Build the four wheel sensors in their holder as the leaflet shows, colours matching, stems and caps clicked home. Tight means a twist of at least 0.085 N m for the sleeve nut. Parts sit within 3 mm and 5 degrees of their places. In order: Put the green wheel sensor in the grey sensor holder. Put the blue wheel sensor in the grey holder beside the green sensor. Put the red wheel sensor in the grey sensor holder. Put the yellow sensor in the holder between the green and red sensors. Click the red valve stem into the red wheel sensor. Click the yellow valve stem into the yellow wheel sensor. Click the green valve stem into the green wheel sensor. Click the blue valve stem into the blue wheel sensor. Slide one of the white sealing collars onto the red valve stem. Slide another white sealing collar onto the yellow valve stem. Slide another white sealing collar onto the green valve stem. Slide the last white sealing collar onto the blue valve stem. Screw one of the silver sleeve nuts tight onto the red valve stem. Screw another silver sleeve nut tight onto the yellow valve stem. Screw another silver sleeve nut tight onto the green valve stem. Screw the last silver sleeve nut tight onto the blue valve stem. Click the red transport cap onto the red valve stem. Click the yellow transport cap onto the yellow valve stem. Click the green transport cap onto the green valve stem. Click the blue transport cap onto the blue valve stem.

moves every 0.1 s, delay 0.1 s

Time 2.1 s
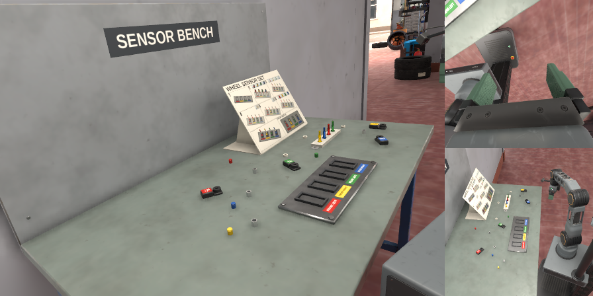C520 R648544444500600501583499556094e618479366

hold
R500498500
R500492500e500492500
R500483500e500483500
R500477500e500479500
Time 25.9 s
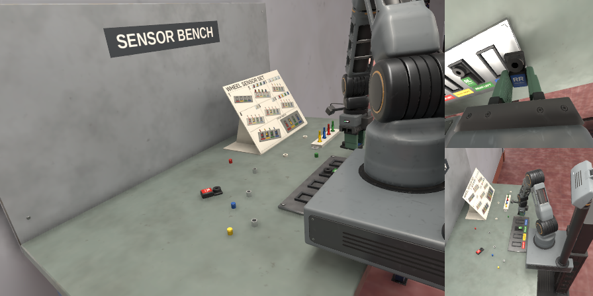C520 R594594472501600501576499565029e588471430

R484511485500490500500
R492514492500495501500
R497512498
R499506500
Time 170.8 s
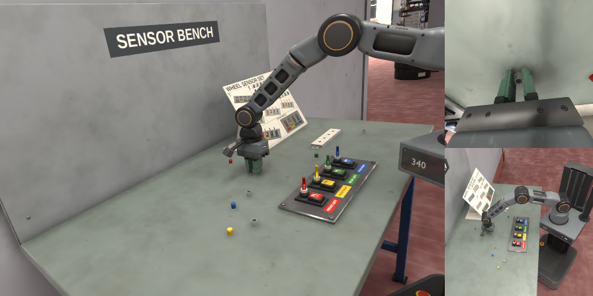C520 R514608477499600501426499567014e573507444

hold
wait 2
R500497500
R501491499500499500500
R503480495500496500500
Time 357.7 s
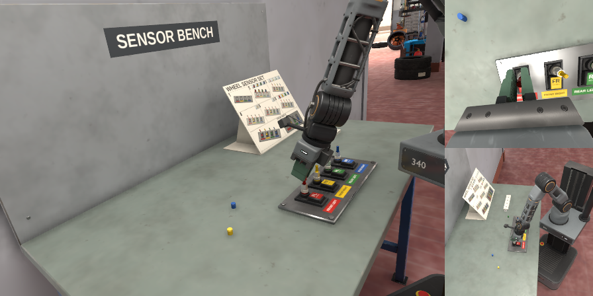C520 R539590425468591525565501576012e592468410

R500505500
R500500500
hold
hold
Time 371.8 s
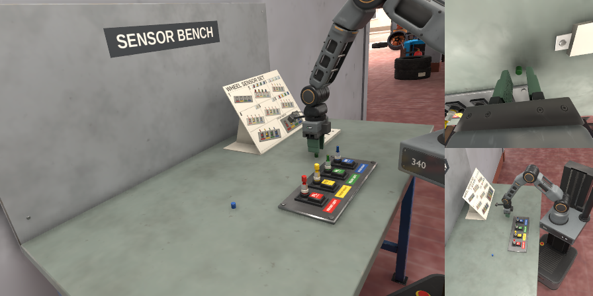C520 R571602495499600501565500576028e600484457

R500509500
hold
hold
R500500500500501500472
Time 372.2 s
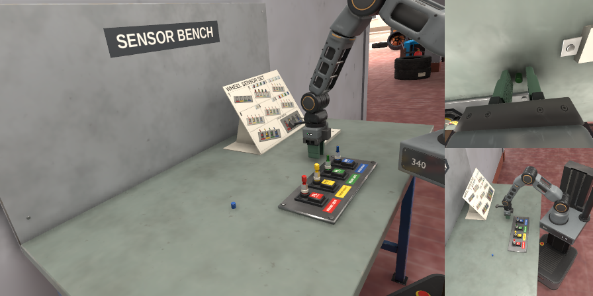C520 R571608495500600501565500576028e599487458

R500500500
hold
hold
hold
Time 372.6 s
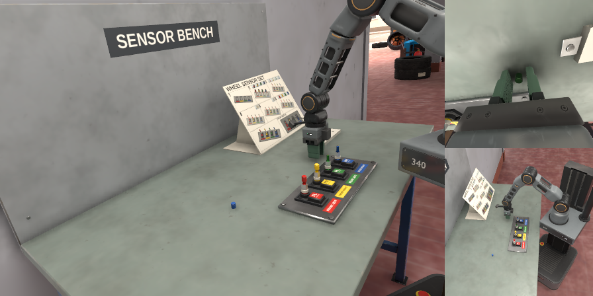C520 R571608495500600501565500576024e599487458

hold
hold
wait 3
R500497500
R500493499
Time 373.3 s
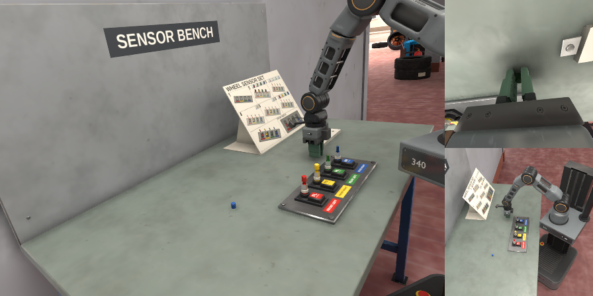C520 R571608495500600501565500576012e599487458

R500483496
R500473490
R499468479
R499468469
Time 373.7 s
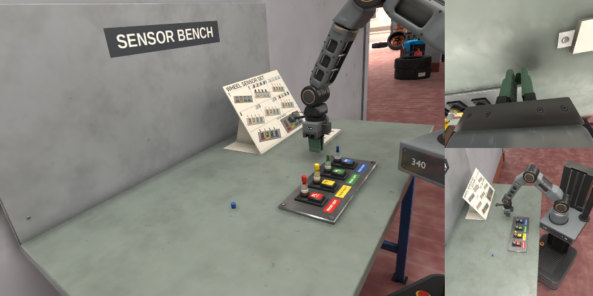C520 R571600493499600501565500576012e601481455

R499471462
R499474457
R498479454500499500500
R498485453
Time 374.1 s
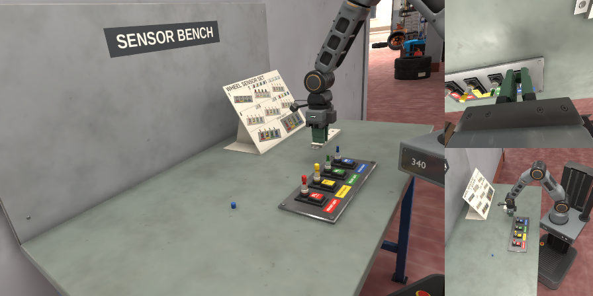C520 R569587477499600501565500576012e605469441

R498492456
R498499463
R499507476
R499512488
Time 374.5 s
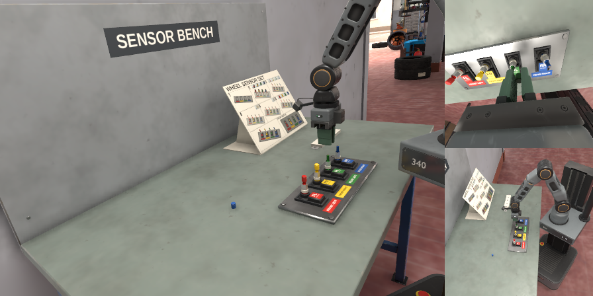C520 R568583458499600501565499576012e607463430

R500511495
R500506499
R500502500
hold
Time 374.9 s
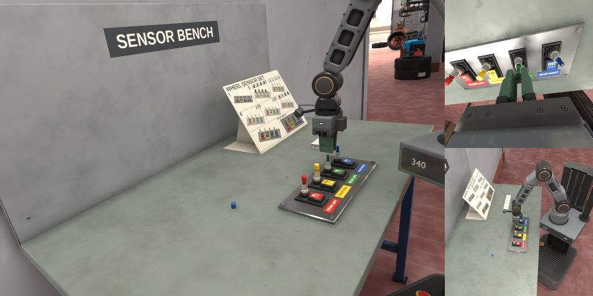C520 R568587454499600501565500576012e604465430

hold
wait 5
R500501500499500500500
R499502500
R499504500
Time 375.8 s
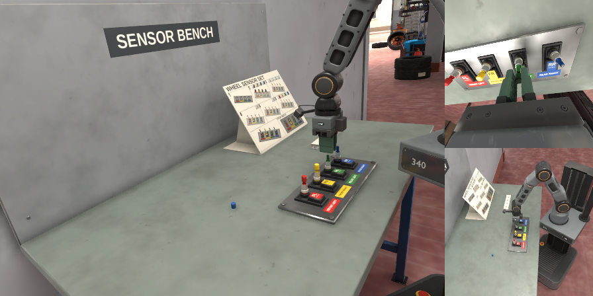C520 R568587454499600501565500576012e604465430

R500505499
R501505500
R500505500
R500505500
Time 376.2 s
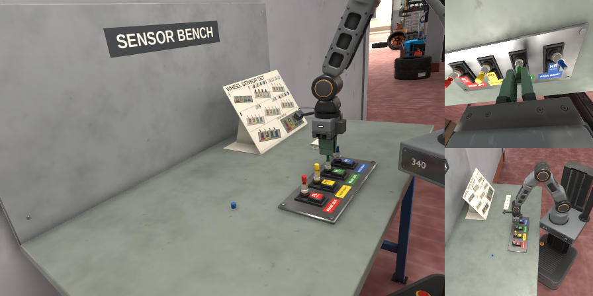C520 R567589454499600500565501576012e603466431

R500504500
R500504500
R500505500
R500505500
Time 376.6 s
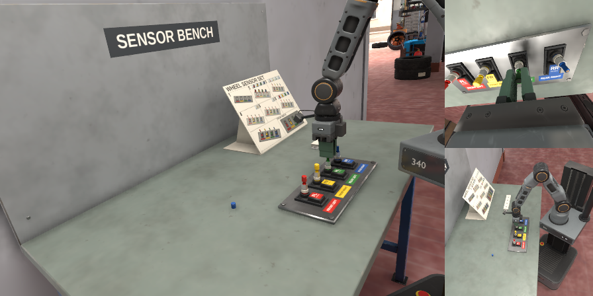C520 R567591454499600500565501576012e601467432

R500505500
R500500500
hold
hold
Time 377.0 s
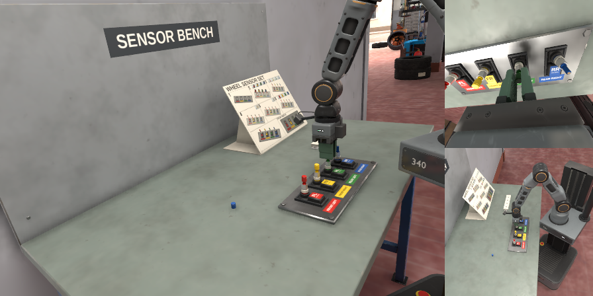C520 R567592454499600500565501576012e601467433

hold
hold
hold
R500500500500500500510
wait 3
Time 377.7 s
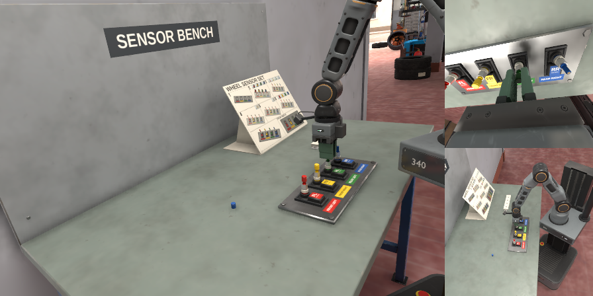C520 R567592454499600500565501576012e601468433

hold
hold
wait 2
R500496500500500500506
R500491499
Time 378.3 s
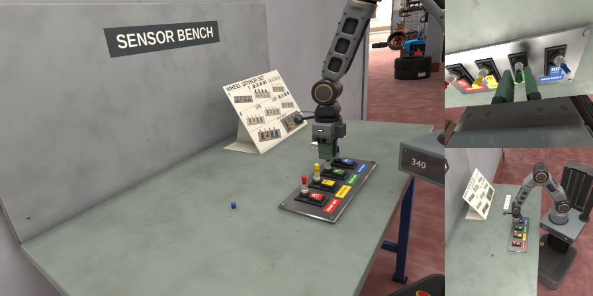C520 R567592454499600500565501576022e601467433

R496482498
R489476496
R476480490
R463488484
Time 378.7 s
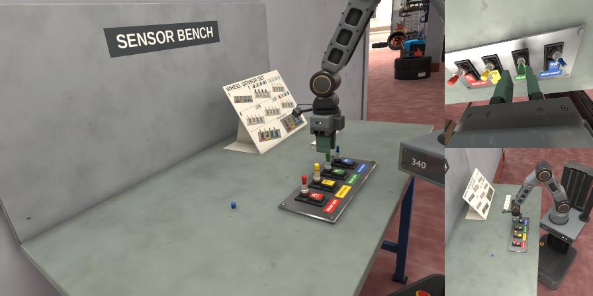C520 R565585454499600500565501576028e605464429

R454495481500500500500
R451499480
R450501479
R449503479
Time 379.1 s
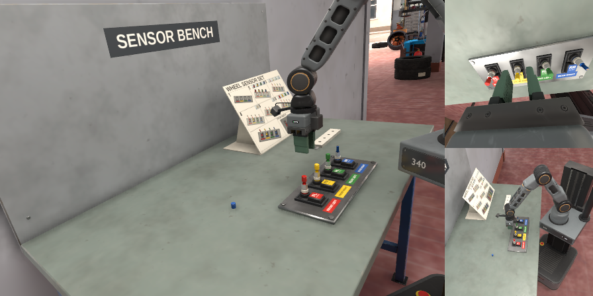C520 R546581446499600500565500576028e597467425

R450508479
R451513479
R452517480
R452519481
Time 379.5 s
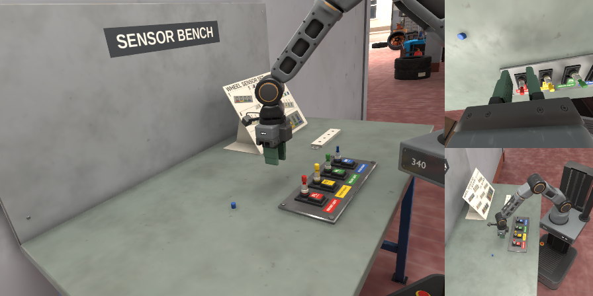C520 R524584437499600500565500576028e584477422

R452520481
R454521481
R461521484
R470520488
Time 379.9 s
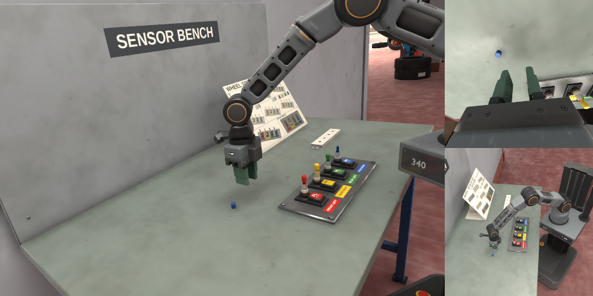C520 R502593430500600500565500576028e571494419

R482515493
R492509497
R498504499
hold
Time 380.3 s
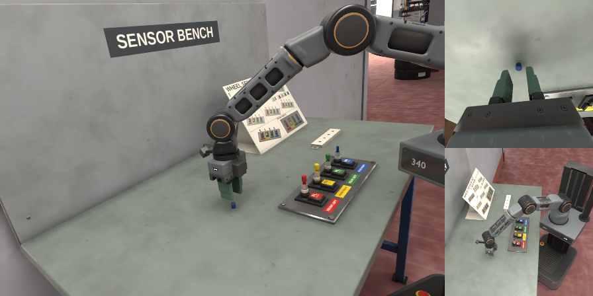C520 R493599426499600500565501576028e565505417

hold
hold
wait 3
R500502501
R500504501
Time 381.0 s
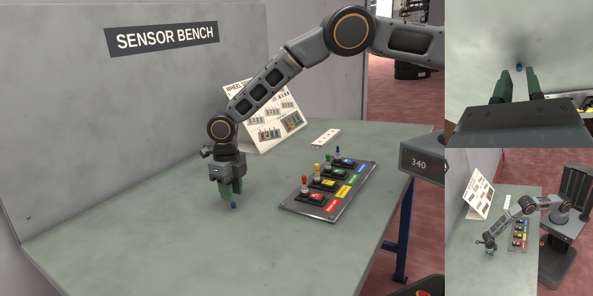C520 R493599426499600500565501576028e565505417

R500509500
R501514500
R501515500
R500513500
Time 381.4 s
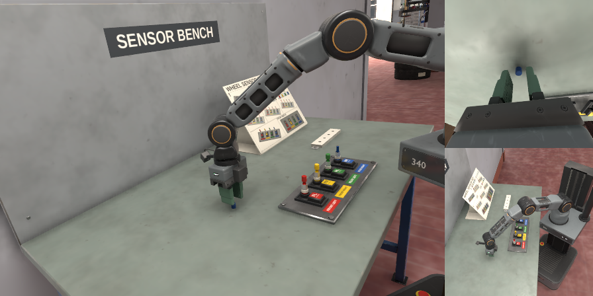C520 R494603426499600500565501576028e565508417

R500509500
R500504500
R500501500
R500500500500500500472
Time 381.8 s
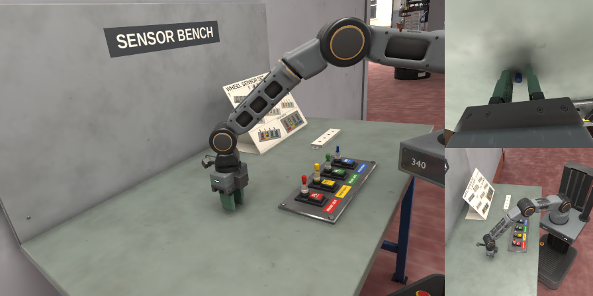C520 R494607426499600500565501576028e564510417

hold
hold
hold
hold
hold
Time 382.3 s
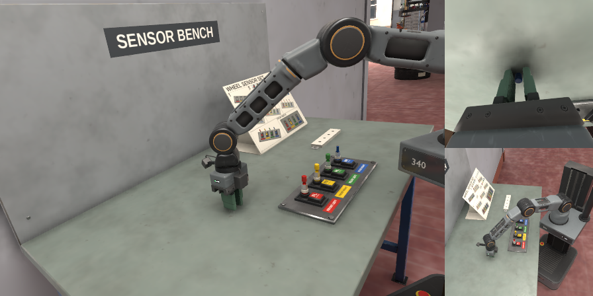C520 R494607426499600500565501576014e564510417

hold
hold
R500497500
R501492500
R506482503
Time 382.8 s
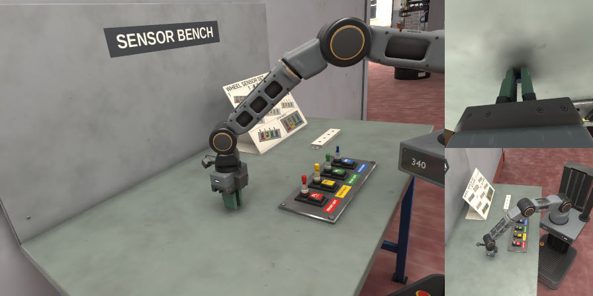C520 R494607426499600500565501576012e564510417

R512473507
R524472513
R536477519
R543480523
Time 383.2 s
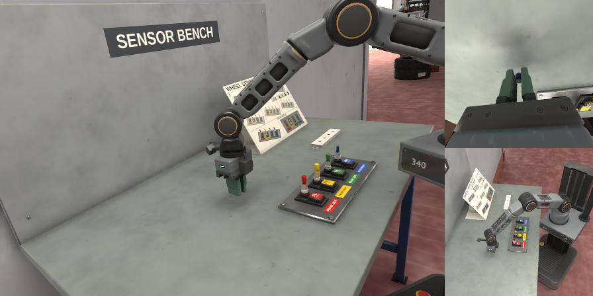C520 R498598428498600500565501576012e568498419

R545481524
R545482525
R546483525
R546484525
